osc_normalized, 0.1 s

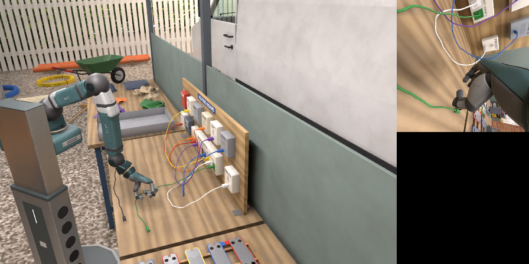R 87 -493 74, -37 -31 -88, 58 -81 4, 14, tips 17 27 106, 17 67 107, 6 44 74. Base. Camera -909 -1314 964, 81 43 -40, 45 -89 -4

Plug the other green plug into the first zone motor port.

[-0.120, -0.085, 0.009, -0.049, 0.105, 0.035, 0.71, 0.000, 0.000, 0.000, 0.000, 0.000, 0.000, 0.000, 0.000, 0.000, 0.000, 0.000, 0.000]
